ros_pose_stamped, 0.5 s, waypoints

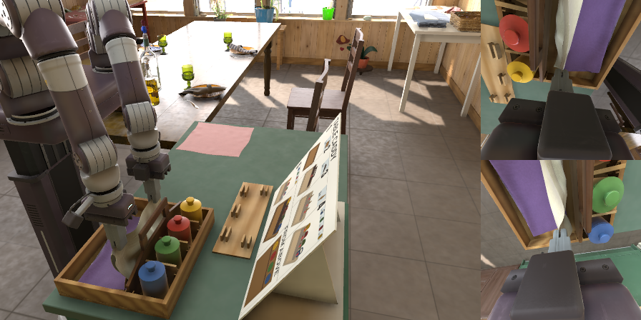R 357 -385 974, 0 0 -100, 100 -3 0, 2. L 361 -212 971, 0 -1 -100, -100 3 0, 2. Base. Camera 760 -899 1538, -20 83 -52, 97 22 -2
right_pose: {position: {x: 0.3566, y: -0.3854, z: 0.9737}, orientation: {x: 0.717, y: 0.697, z: 0.000, w: 0.002}}
right_gripper: {position: 0.0019}
left_pose: {position: {x: 0.3613, y: -0.2121, z: 0.9714}, orientation: {x: 0.698, y: -0.716, z: 0.004, w: 0.001}}
left_gripper: {position: 0.0020}
base: {forward: 0.0000, left: 0.0000, turn_left: 0.000}

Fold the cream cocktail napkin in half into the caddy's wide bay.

right_pose: {position: {x: 0.3267, y: -0.3840, z: 0.9519}, orientation: {x: 0.718, y: 0.697, z: 0.000, w: 0.002}}
right_gripper: {position: 0.0000}
left_pose: {position: {x: 0.3324, y: -0.2113, z: 0.9509}, orientation: {x: 0.698, y: -0.716, z: 0.005, w: 0.002}}
left_gripper: {position: 0.0000}
